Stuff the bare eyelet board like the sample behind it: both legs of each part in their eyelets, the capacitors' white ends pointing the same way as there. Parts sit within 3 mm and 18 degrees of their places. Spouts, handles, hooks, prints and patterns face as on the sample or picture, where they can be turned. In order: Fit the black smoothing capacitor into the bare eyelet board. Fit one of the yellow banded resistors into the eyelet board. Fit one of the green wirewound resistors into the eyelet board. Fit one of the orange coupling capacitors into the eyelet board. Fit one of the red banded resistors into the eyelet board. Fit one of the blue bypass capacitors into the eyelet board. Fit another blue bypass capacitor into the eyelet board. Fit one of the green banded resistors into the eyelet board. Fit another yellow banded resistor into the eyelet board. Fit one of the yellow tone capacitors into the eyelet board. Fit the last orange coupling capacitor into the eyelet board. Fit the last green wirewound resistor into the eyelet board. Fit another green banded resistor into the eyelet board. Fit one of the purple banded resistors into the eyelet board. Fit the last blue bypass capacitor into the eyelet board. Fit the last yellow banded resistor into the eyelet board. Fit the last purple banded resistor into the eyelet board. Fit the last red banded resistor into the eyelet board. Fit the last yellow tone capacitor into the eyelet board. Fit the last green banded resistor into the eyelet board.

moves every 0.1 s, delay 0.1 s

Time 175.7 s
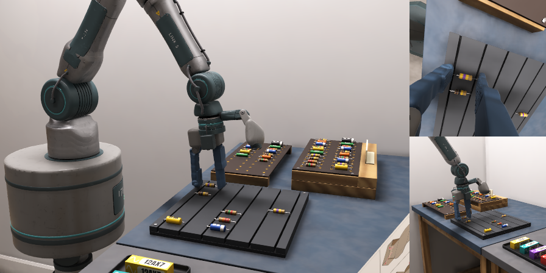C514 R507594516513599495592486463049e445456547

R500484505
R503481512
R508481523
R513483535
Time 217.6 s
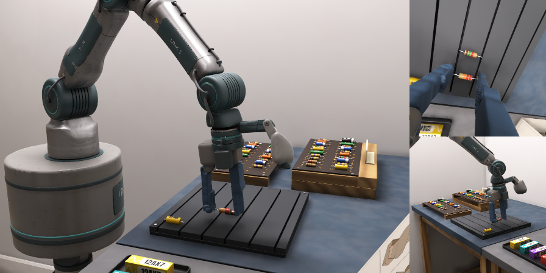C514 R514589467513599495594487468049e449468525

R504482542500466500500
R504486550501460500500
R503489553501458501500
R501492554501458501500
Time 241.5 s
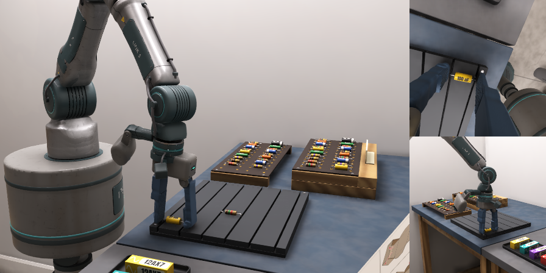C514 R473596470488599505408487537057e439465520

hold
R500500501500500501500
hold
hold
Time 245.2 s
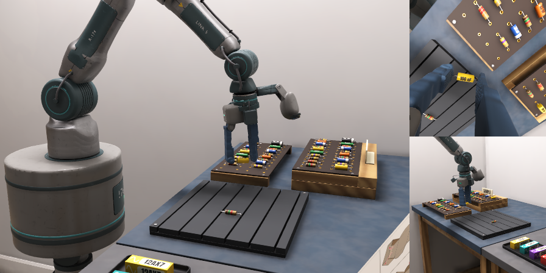C514 R532582536512599500599488500049e452458556

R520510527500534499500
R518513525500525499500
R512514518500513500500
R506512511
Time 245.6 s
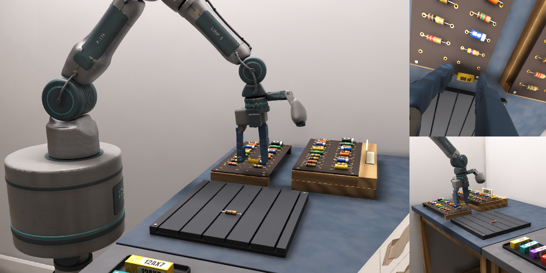C514 R540588546511599495592488464049e460463561

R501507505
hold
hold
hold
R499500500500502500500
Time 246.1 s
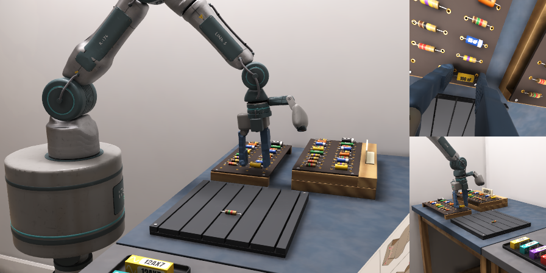C514 R540590547511599495592488464049e461464562

R499502500500505500500
R499503500500505500500
R499503500
R499505500
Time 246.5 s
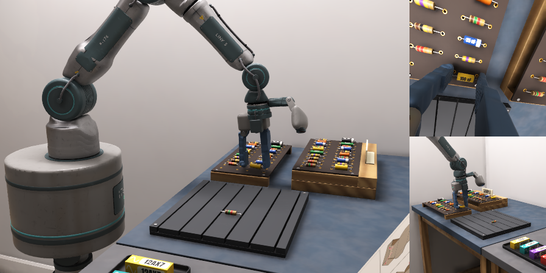C514 R540591547511599495590488459049e462464562

R499505500
R499504500
R499504500
R499502500
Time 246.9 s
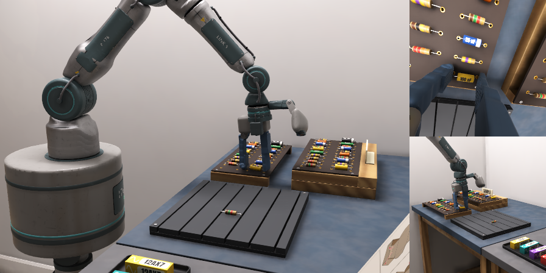C514 R541593547511599495590488459049e463465562

hold
hold
R499499500
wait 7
R499499500500500500510
R499499500500500500507
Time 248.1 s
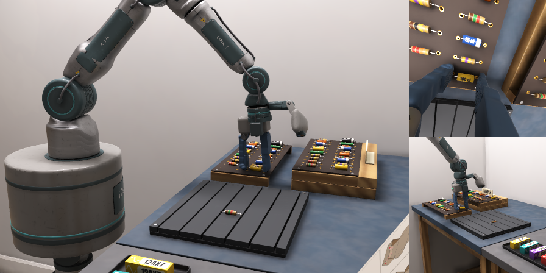C514 R541593547511599495590488459049e463465562

hold
hold
R499497501
R498490500
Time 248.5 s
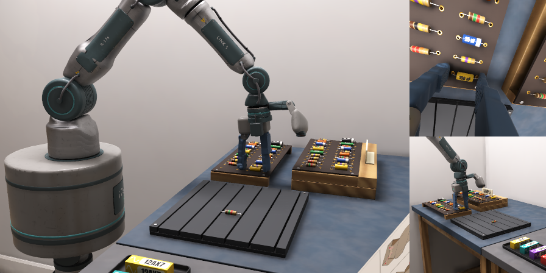C514 R541593547511599495590488459056e463465561

R497484496
R494479483
R490479469500499499504
R486483458
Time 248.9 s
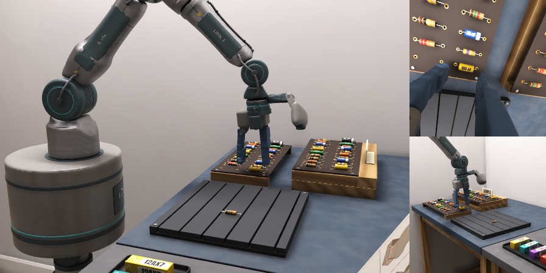C514 R538586540511599495590488459057e458462559

R485488453
R485492451500499500500
R485494450
R484496450499499500500
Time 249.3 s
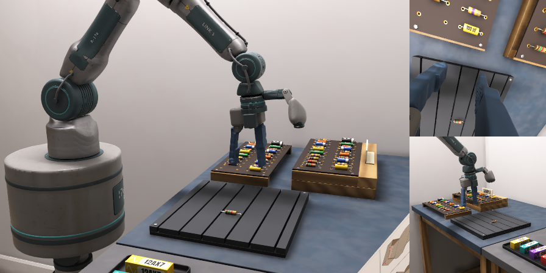C514 R533582522512599496591487460060e454460552

R484498450
R484500450
R484502450499499500500
R484504451
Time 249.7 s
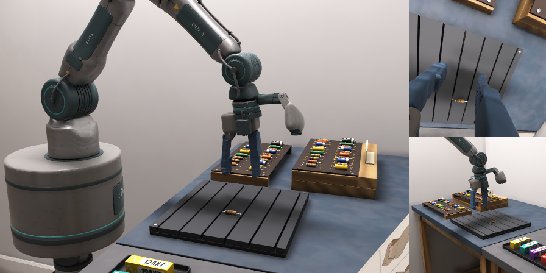C514 R526582500512599496591487461060e452461542

R485506453
R486510458499499500500
R488513465
R492513477
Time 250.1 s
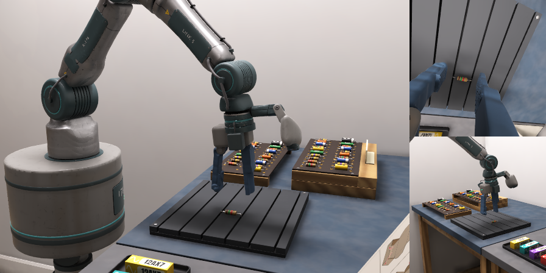C514 R520587479512599496592487463060e451467530

R495511488
R498506496
hold
R499499501
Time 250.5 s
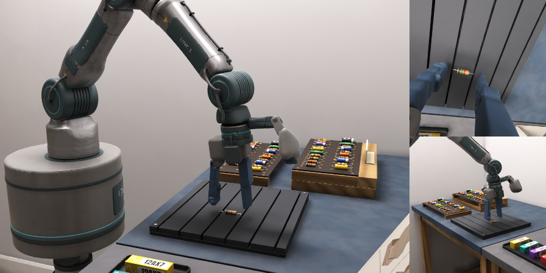C514 R519591475512599495592487463060e452469527

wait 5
R499498502
hold
hold
R499499501
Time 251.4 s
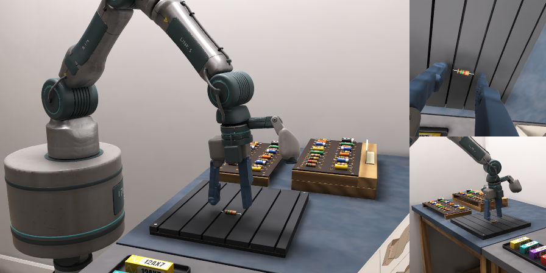C514 R519591476512599495592487463060e452469527

R499504501
R499509501
R499511501
R499510501
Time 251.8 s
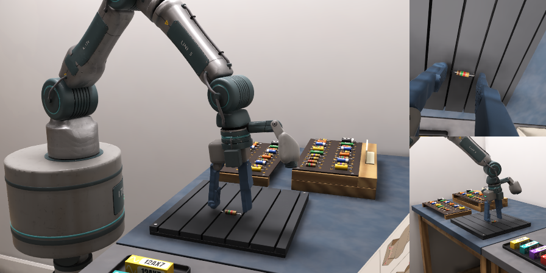C514 R519594476512599495592487463060e453470526

R499506501
R499503501
hold
hold
R499500501500499499491
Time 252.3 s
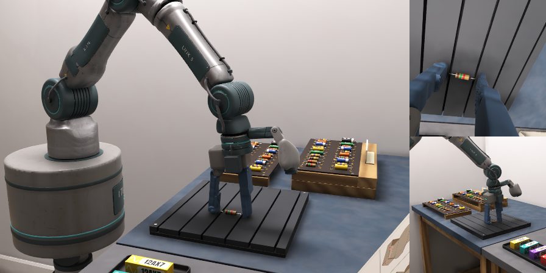C514 R519596476512599495592487463060e454471526

hold
hold
hold
hold
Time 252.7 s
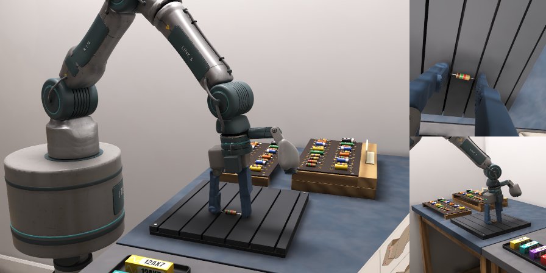C514 R519596476512599495592487464053e454471526

hold
R500501500
R499501501
R498501501499500499491
hold
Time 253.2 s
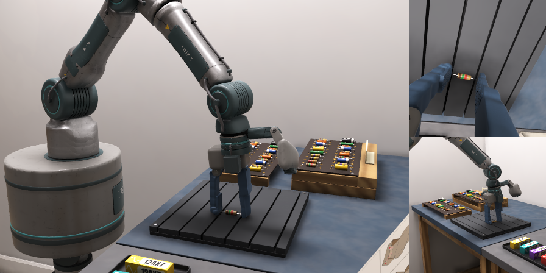C514 R518596476512599495592488464052e454471526

hold
hold
hold
R501500500500500499493
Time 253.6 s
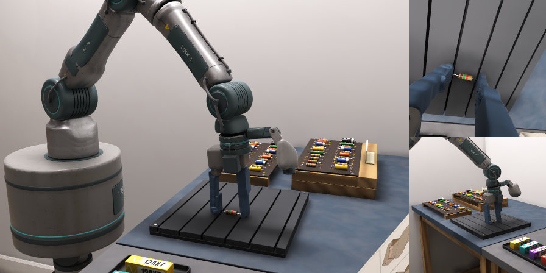C514 R518596476511599495592488464049e454471526

R500500500
R499499501
R498497501
R498495501
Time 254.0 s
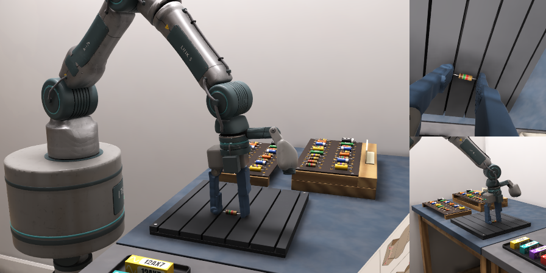C514 R518596476512599496592488464049e454471526

R498492501499500499504
R499489501
R499487501
R499486501
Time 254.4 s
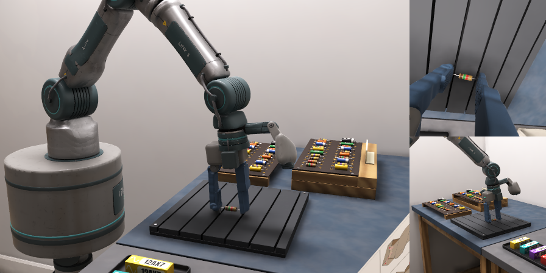C514 R518593476513599495592486464049e452469527

R499484505
R500480512
R500479525
R501481538
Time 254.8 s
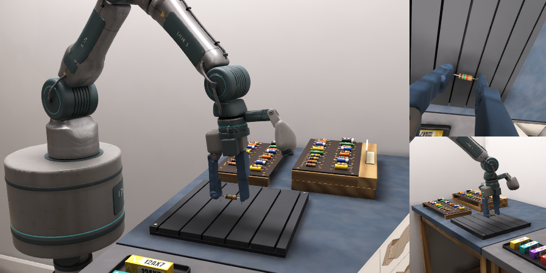C514 R518585481513599495592486464049e449464532

R501486547501500501500
R502490551
R502493552
R502494552
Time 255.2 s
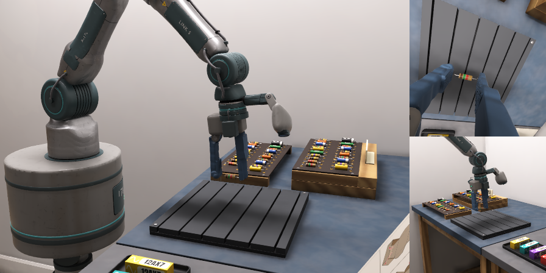C514 R519581499512599495592487464049e447459540

R501496552
R501498553
R502500553
R502502552
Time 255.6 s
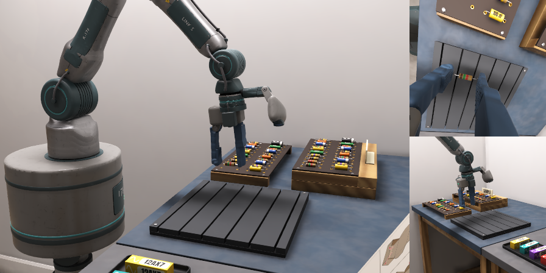C514 R520581521512599495592487464049e445455551

R501504552
R501506552501501500500
R502509548
R501512542
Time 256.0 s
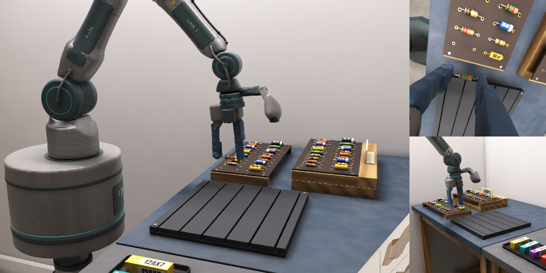C514 R521584545511599495592487463049e446454562

R501514531
R500513519
R499510509
R499504503
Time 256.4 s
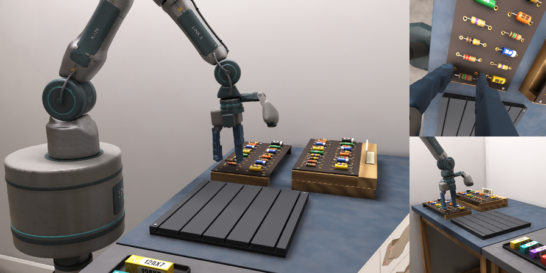C514 R522589555511599495592488463049e450455566

hold
R499499500
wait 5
R500499499
hold
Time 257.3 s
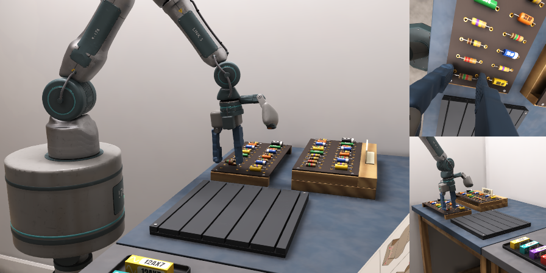C514 R522590555512599496592488463049e450455565

hold
hold
hold
R498501501
R498503501
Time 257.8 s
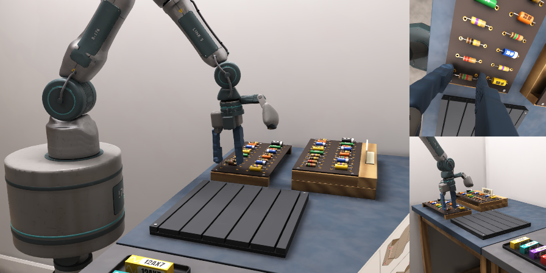C514 R522590554512599496592488463049e450456565

R498505500
R499505500
R499504500
R499503500
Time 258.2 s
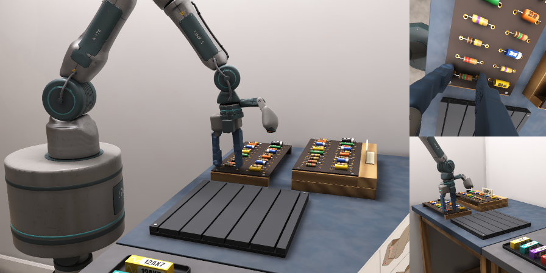C514 R522593554511599496592488463049e451456565

R499502500
R499502501
hold
hold
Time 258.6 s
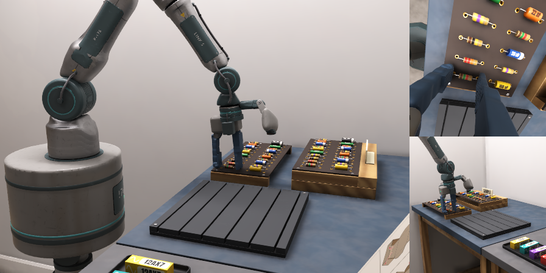C514 R522594554511599496592488463049e453457565

hold
R500499500500500500510
R500499500500500500507
hold
hold
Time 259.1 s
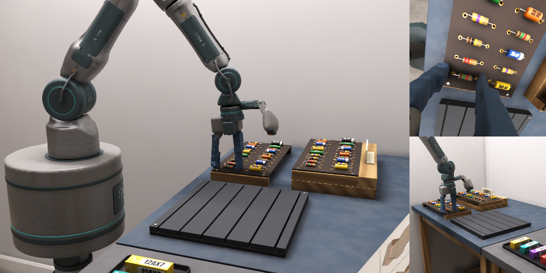C514 R522594554511599496592488463057e453457565

R499495500
R499487500
R499477497500500499534
R498468493
